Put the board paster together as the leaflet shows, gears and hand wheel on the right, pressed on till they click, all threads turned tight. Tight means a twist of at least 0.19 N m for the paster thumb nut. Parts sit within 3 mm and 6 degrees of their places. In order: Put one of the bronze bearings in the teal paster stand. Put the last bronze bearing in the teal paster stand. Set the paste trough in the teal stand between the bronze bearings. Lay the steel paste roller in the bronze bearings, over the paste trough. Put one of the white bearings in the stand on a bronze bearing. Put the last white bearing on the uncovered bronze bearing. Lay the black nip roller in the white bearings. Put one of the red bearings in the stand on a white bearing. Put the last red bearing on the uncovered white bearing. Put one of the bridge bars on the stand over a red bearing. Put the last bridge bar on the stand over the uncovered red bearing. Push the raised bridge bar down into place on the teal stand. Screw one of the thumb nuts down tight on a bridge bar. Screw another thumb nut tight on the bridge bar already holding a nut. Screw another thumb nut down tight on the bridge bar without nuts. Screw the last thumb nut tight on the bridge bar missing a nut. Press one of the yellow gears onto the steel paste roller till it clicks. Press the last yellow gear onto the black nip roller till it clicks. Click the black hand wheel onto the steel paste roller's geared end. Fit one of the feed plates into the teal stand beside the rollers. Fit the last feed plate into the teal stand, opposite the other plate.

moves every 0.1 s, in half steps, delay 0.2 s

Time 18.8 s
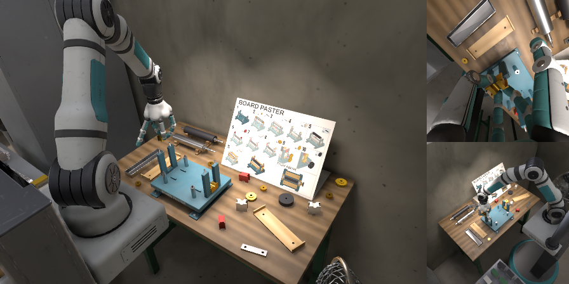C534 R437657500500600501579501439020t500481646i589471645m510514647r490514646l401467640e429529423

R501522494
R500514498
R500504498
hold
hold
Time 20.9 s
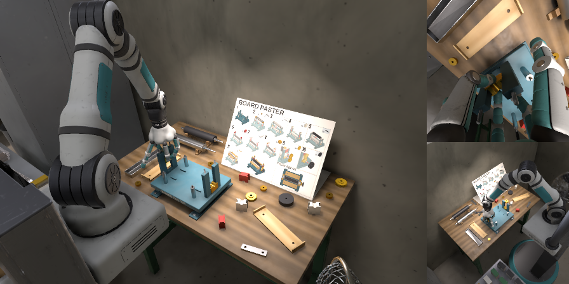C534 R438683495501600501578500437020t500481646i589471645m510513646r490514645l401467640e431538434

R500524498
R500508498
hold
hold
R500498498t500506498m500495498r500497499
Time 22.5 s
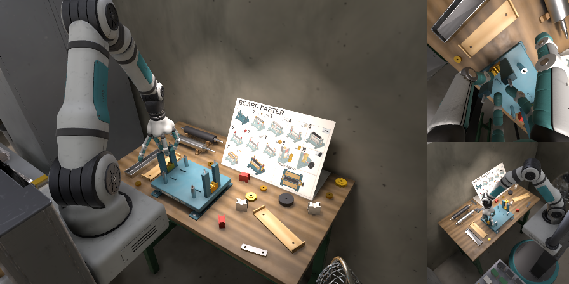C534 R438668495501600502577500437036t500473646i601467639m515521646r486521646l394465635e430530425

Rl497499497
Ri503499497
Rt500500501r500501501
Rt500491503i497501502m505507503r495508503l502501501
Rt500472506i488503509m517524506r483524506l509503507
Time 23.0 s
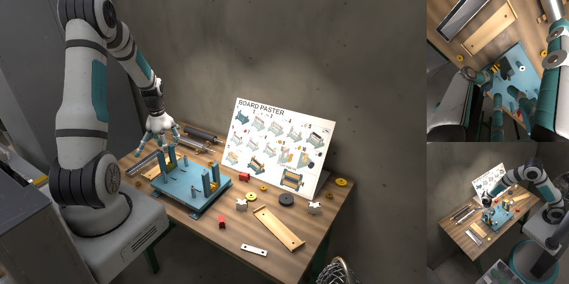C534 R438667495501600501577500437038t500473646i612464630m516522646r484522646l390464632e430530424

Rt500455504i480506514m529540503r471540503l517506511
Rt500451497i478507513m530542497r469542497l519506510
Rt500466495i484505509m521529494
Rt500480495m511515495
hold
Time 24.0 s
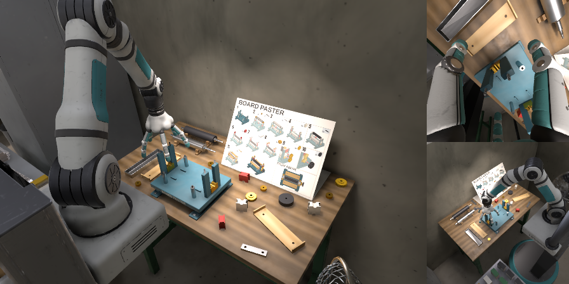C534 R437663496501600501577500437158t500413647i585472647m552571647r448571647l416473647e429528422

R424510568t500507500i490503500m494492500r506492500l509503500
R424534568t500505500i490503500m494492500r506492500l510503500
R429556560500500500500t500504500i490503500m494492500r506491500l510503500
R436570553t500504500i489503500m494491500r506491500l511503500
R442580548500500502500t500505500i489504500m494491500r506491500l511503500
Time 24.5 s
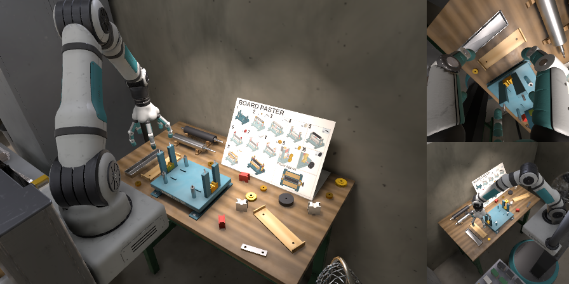C534 R420664511501600501578500437133t500427647i571477647m544561647r456560647l429477647e422536432

R451584543t500507500i489504500m494491500r506491500l511504500
R464584530t500508500i489504500m493491500r507491500l511504500
R480578516t500508500i489503500m493491500r507491500l511504500
R491556505t500508500i489503500m493491500r507491500l511503500
R498530500t500508500i490503500m494491500r506491500l506502500
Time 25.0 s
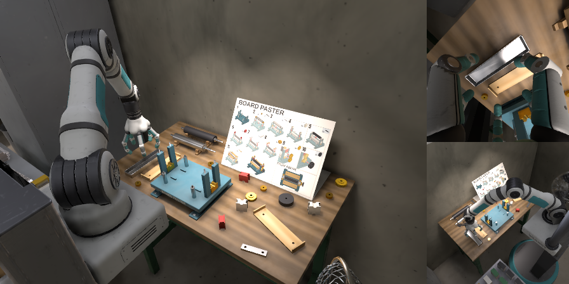C534 R405688524500600499578499437102t500437647i553483647m533546647r467545647l447483647e414559449

R500514496t500509500i495502500m497496500r503496500l505502500
R502506496t500510500i496501500m497496500r502497500l504501500
Rt500507500i498501500
R500498498t500508498i487505497m491488497r509488497l513504497
Rt500502500i499500500m500499500r501499500l501501500
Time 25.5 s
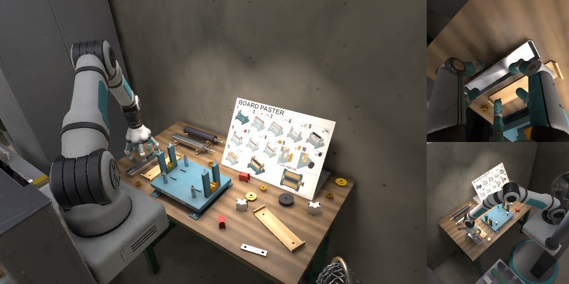C534 R404695525500600500578500437079t500449647i543486647m527537647r473537647l456486647e414562451

Rt500503499i499500499m499499499r501499499l502501499
R500500496t500501501i506498501m504505501r497505501l495498501
R502514496500498500500t500501500
R502530496
R500540496i501500500r499501500l499500500
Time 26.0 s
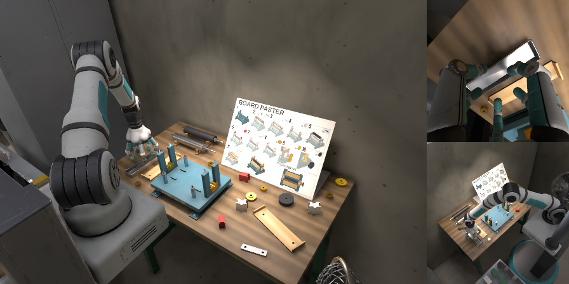C534 R404695525500600500578500437069t500456646i539487646m524533646r476533646l461487646e414562451

R500540498
R500532496
R500518496
R500506498
R500500498
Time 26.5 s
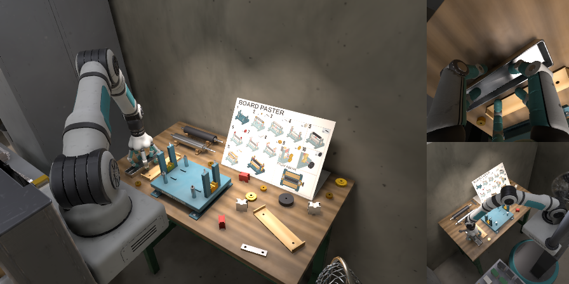C534 R405706524500600500578500438072t500456646i542487646m526535647r474536647l458487646e413570454

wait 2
Rt500503500i497501500m498497500r502497500l503501500
Rt500506500i494502500m495494500r504494500l506502500
Rt500509500i491503500m494492500r506492500l509503500
Rt500511500i489503500m493491500r506491500l511503500
Rt500505501i490503501m497495500r504494500l510503501
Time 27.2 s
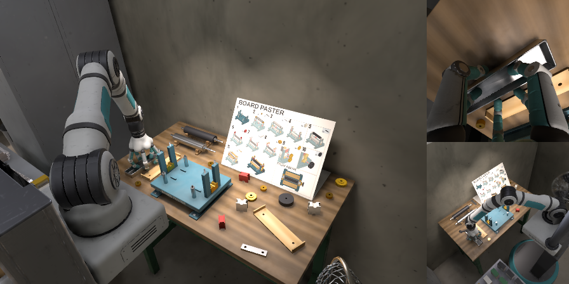C534 R404707525500600500578500438060t500462646i537488646m522530647r478531647l463488646e413570454

Rt500497500i496501501r503496500l504501501
Ri496501500m500500499r500500499l504501500
Rt500510497i494502497m494492496r505492496l506502497
Rt500517495i485505493m489484493r511485493l515505493
Rt500521492i480507489m485479489r514480489l520507489
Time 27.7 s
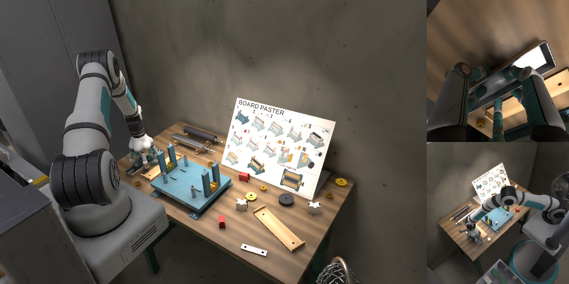C534 R405706525500600500578500438054t500462647i528491647m520527647r481527647l472491647e413570454

Ri485505492m487480489l515505492
R500494498i493502496m490482490r510482490l507502496
R500474498i499500500r509483491l501500500
R500446496500498500500i501500501m492483491r508483491l499500501
R507412491500494500500
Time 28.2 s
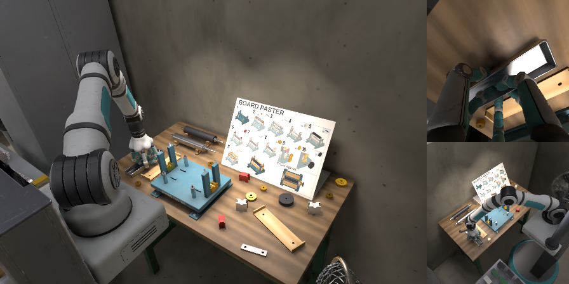C534 R405705524500600500578500438046t500463647i509497637m515523645r485523645l491497637e414569454

R518390482500486500500
R536386470500472500500m493483492r507483492
R549392457500460500500
R558396452500456500500t500522491m494482492r506483492
R560398449498452500500
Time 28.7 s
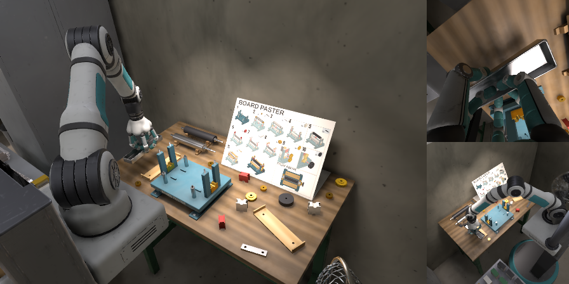C534 R412678519500600501590500455046t500463647i510497638m515523645r485523645l490497638e418547442

R563402447498450500500
R565408445500448500500
R574420438498440500500m495482492r505482492
R582438431498434498500
R591466424500428498500
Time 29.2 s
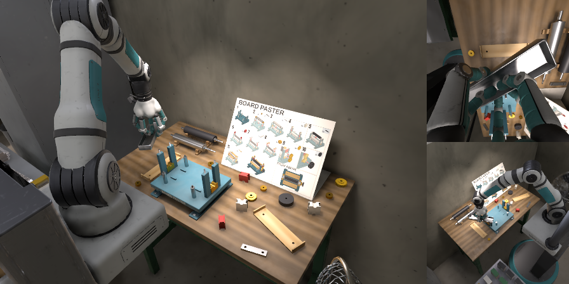C534 R427654506499600501600501498046t500463647i510497638m515523645r485523645l490497638e425531426

R594494420500424500500m496482492r504483493
R592520422498426500500
R587544429498432498500
R567574445498446498500m497482492r503482492
R543600463500464500500
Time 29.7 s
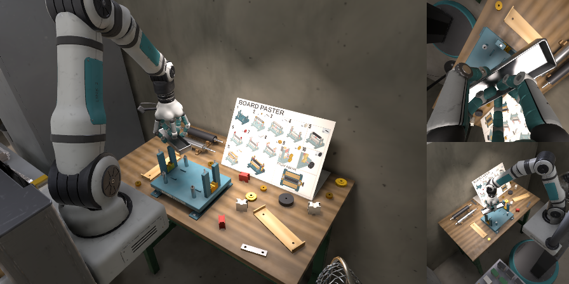C534 R452652486499600501579500562046t500462648i510497638m516522645r485522645l490497638e433522411

R520610480500482500500
R507602491500494498500t500524490r502482493
R500574496500498498500
R500542496m498482493
R500520496
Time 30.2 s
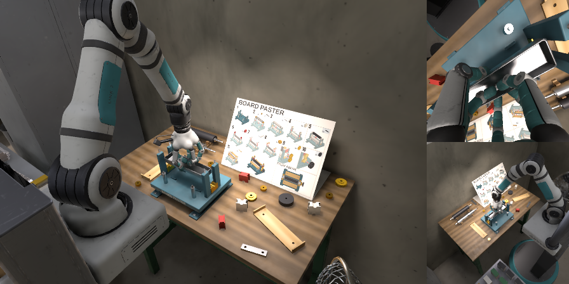C534 R460679479500600500562500579046t500462648i510497638m516522645r484522645l490497638e442531423

R500508498
Rm499482493r501482493
hold
hold
R502510498496500504500
R502524500491500507500m500482493r500482493
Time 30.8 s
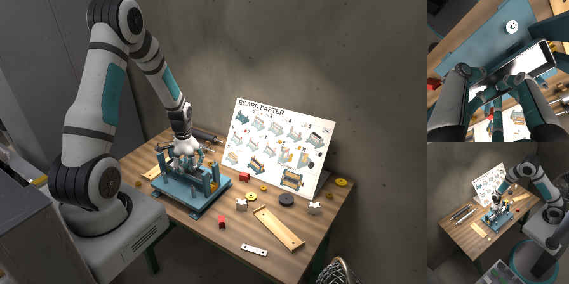C534 R460684479500600500562500579046t500462648i510497638m516522645r484522645l490497638e443535427

R502538500
R502542498
R500532496
R500518496
R500506496
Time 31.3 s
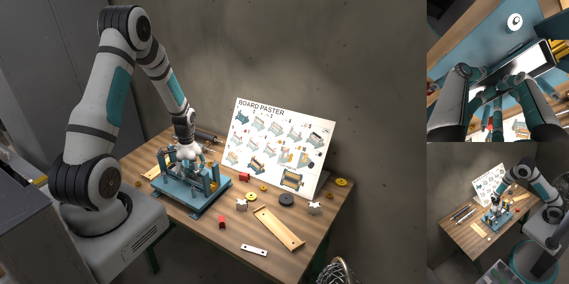C534 R461692479497600496562505579046t500462648i510497638m516522645r484522645l490497638e446541433

R500500498
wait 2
Rt500519493m496489496r504490496
Rt500507498m500495499r500495499
Rt500499500m501500500r499500500
R500496496i501500500m501500500r499500500l499500500
R500476496m501501500r499500500
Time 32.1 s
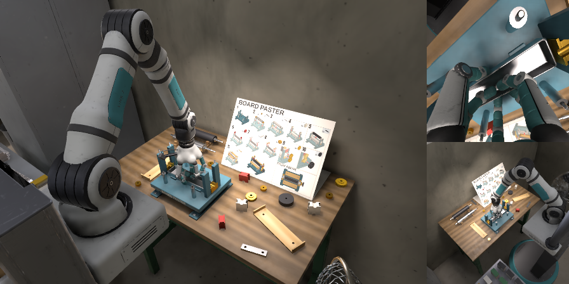C534 R461694479497600496562505579047t500461648i510497638m516522646r484522645l490497638e446543435

R500448498t500500499i502499500r499501499l498499500
R505416509t500498500i504499501m502502500r497502500l496499501
R510394521t500495499i513496504m506507500r494507500l487496504
R514386532t500494499i522493507m507509500r493510501l478493507
R516386538t500497499i522492507m506508501l478493507
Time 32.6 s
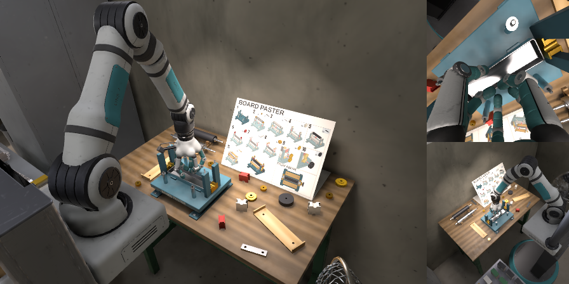C534 R461684480497600496562505579050t500459647i512497638m517524646r483524645l488496638e444536429

R516390538t500501500i517494505r497505501l484494505
R516400536t500503500l491497502
R511426525t500503500i505498501l495498501
R506452515m500501500r499501500
R505474507
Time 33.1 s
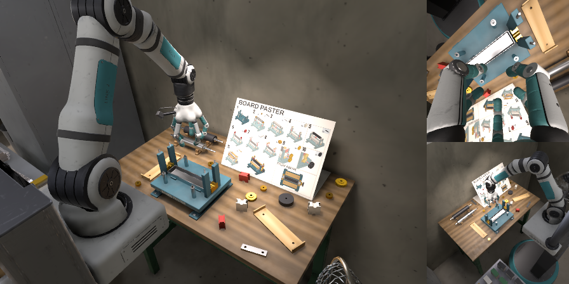C534 R465651491497600496562505579068t500456647i538488646m524533647r476533646l463488646e440526417

R504486502i501500500
hold
hold
Rl499500500
hold
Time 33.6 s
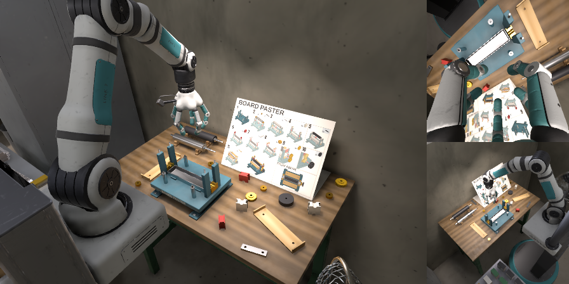C534 R466646493497600496562505579069t500457647i540487646m524534647r475534646l461487646e440526416

B501500501
B505500510
B512501526
B520503542
B526504554
B529504561
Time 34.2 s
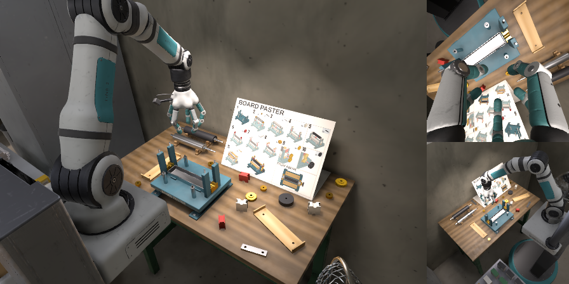C534 R461646498497600496557505582069t500457647i540487646m524534647r475534646l460487646e439526419

B529504562
B526503556
B520503544
B512502528
hold
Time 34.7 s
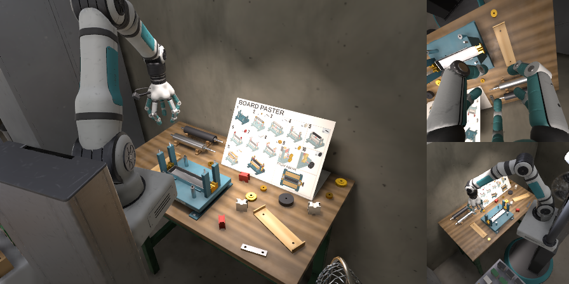C534 R434647521498600495537505593069t500457647i540487646m524534647r475534646l460487646e431526439

hold
hold
hold
hold
hold
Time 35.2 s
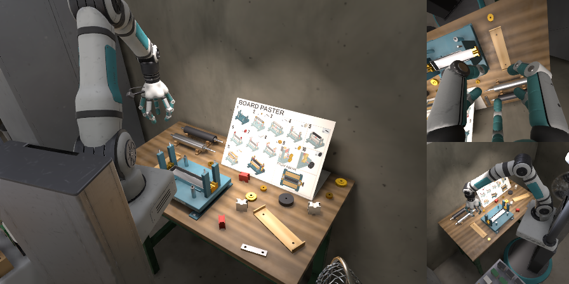C534 R432646521498600495535505594069t500457647i540487646m524534647r475534646l460487646e430526440

hold
hold
Rt500497501i505498502m502503501r498502501l495498502
Rt500485504i524492504m509513504r491512504l478493504
Rt500470503i550484497m518524503r481526503l450484497
Rt500463500i559481486m524533499r479530500l441480485
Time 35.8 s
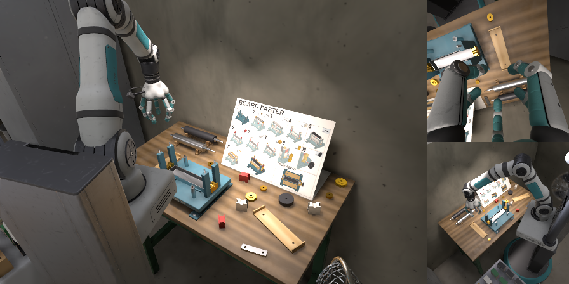C534 R432646521498600495535505594072t500455647i543486648m525535647r474535647l457486648e430526440

Rt500469496i547485481m519526496r481527496l451484479
Rm512516496l477492488
Rt500492498i511496491l488496491
Ri505498495
Ri503499497
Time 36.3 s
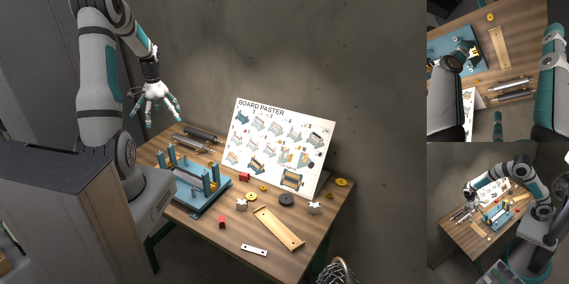C534 R432646521498600495535505594158t500411647i610464632m552572647r448572647l391464632e430526440

Rt500501500r500499500
R507508507500502500500t500507500m498497500r502497500l499500499
R516522520500506500500t500510500m496494500r504494500
R528540535502510498500t500511500m494492500r506492500
R537554549504512498500t500509500m494492500r506492500
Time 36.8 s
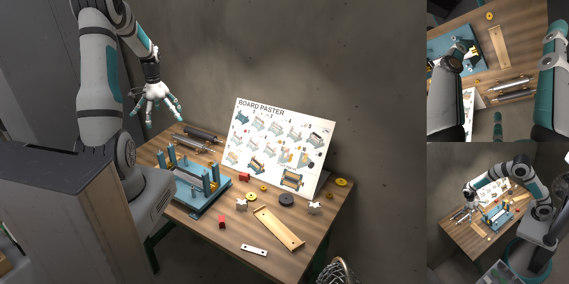C534 R433648523498600495536505593157t500415647i610464631m551571647r449570647l388464630e430527441

R542560555502514498500t500507500m494492500r506492500
R543562559502516498500t500505500m494492500r506492500
R541562559504516498500t500504500m494492500r507491500
R542562557504516498500t500505500m494492500r507491500
R542562557504516498500t500506500m494491500r507491500
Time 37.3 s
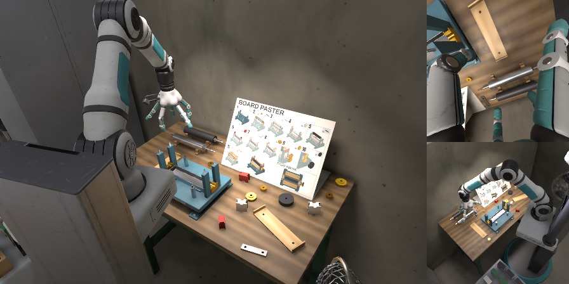C534 R443664538499600497548503588127t500428647i611464631m542558647r458557647l388464629e435540456

R542564557504514498500t500507500m494491500r506491500
R535568546504512500500t500508500m493491500r506491500
R523574531504508500500t500508500m493491500r507491500
R514562516504504498500t500508500m493491500r507490500
R506542505502502498500t500508500m493491500r507490500
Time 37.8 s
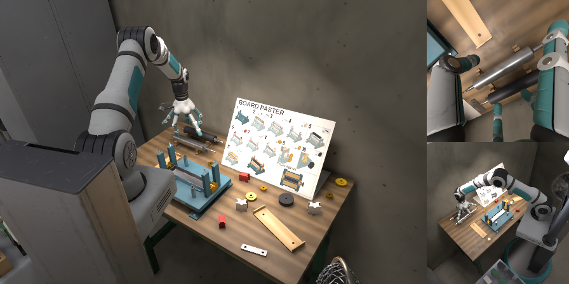C534 R453683553499600499559501580099t500438647i611464631m533545647r468544647l388464629e440560470

R500522500t500509500m497495500r503496500
R500510496t500509499m497495499r503496499
R500502496t500510500m497496500r502498500
Rt500506500m498497500
R500498498t500505500
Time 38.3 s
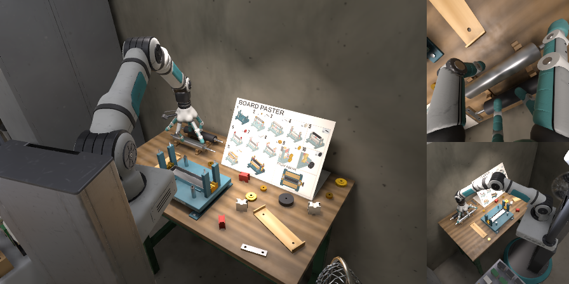C534 R454692555500600500561500580073t500452647i611464631m525535647r475534647l388464629e441568474

Rt500504499m498497499r502497499
Rt500501500m499500500r500499500
R498508498t500502499m499499499r501499499
R496524500502502500500t500501500i503499497m501501500r499501500
R494536501m501501500
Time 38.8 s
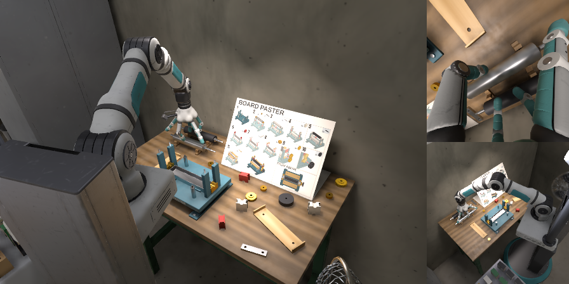C534 R454693555500600500561500580064t500458647i611464631m523532647r477532646l388464629e441569474

R498540500
R500536498
R502524498
R500510498
R500502496
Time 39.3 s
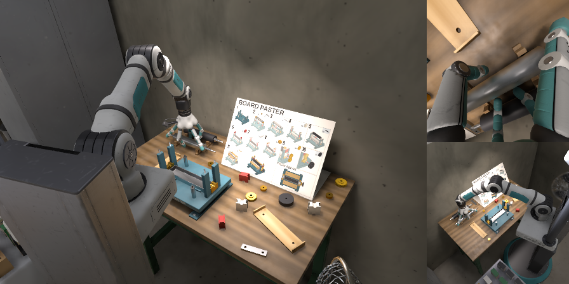C534 R453703556500600501561500579065t500459646i612464630m524532646r477532646l388464629e441576477

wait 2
Ri501500499
Rt500503500m498497500r502497500
Rt500507500m496494500r504495500
Rt500510500m494492500r506492500
Rt500511500m493491500r506491500
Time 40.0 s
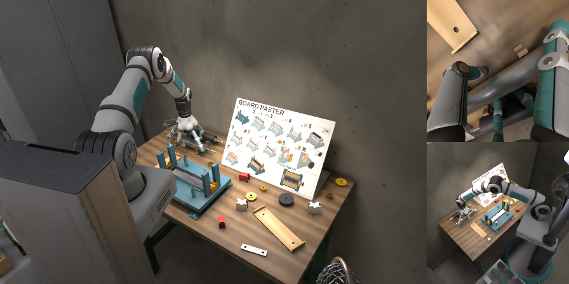C534 R453704556500600501561499579062t500461646i611464631m523531646r477531646l388464629e441576477

Rt500511500m493491500r507491500
Rt500508500m493491500r507491500
Rt500502499m498497500r504495500
Rt500511494i500500499m496492495r504493495l502501502
Rt500522488i497501502m491486490r508486490l505502505
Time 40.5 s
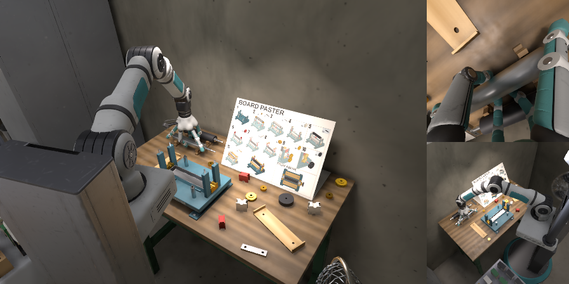C534 R453704556500600501561499579038t500472648i611464631m515522648r485522648l388464629e441576477

Rt500528483i495502504m488481487r511482487l506502505
Rt500527484i495501504m489481488r510482489l506502505
R500492498t500527484i497501503m490481489l506502505
R500474498i498500501r509481490l506502505
R502450498m491480489r509481489l506502504
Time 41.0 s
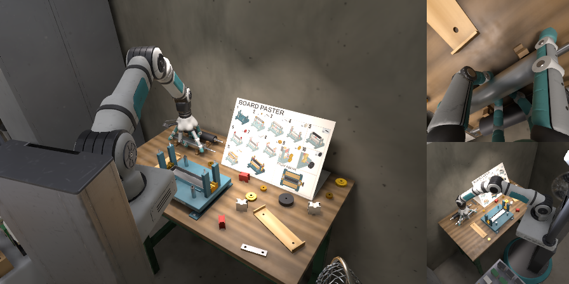C534 R453704555500600501561500579035t500473646i602467639m513521646r487521645l394466635e441576477

R502426498i498501502l506502504
R501408492i495502503l505501503
R504402468m492480489r508480489l506501503
R507406438
R510426411i497501502m492479489l504502502
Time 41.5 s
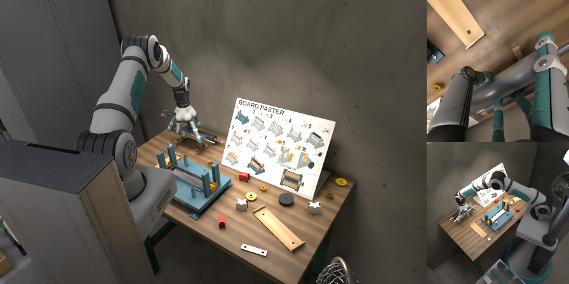C534 R453685553500600501561499579035t500473646i596469642m513521646r487521646l403468642e441561471

R510444394i497501502l504502502
R509454386r507479489l504502502
R509456386i499501500l504502502
R511458385
R511458385i499501500m493478489
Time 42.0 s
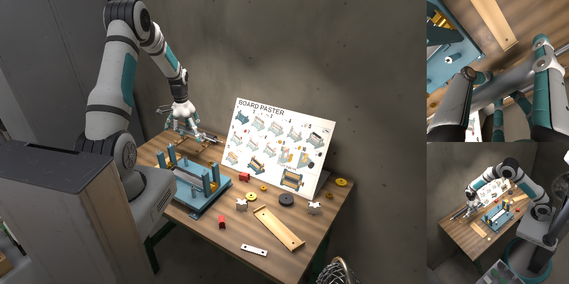C534 R456671525500600502561499579035t500473646i594469643m513521646r487521646l408469643e441537452

R511456387498502502500i497502502m493478488
R509456386i496502502r506479488
R509456386
R511464390
R509494408
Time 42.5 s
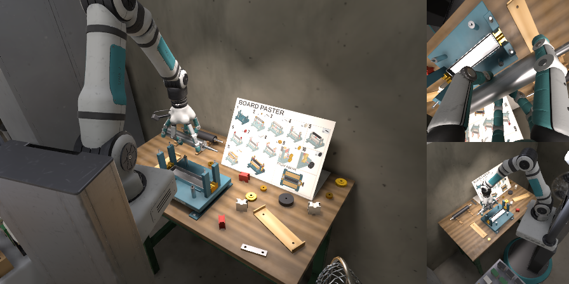C534 R458661496499600501562499579035t500473646i592469644m514521646r487521646l409469644e440523434

R508526432
R506534464i498502501m494478489r505478489
R501526488
R500514498
R500506498
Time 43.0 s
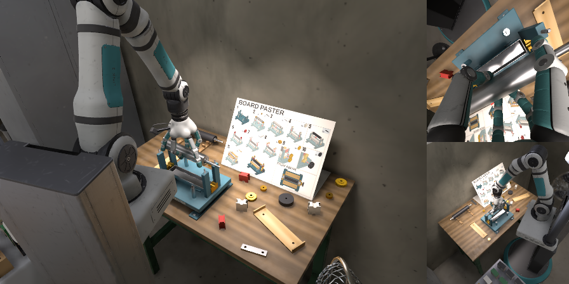C534 R460665478499600501562500579035t500473646i591469644m513520646r486520646l409469644e440519424

hold
Rt500527485m495478489r504478489
hold
hold
R500514498498500498500
R500536498
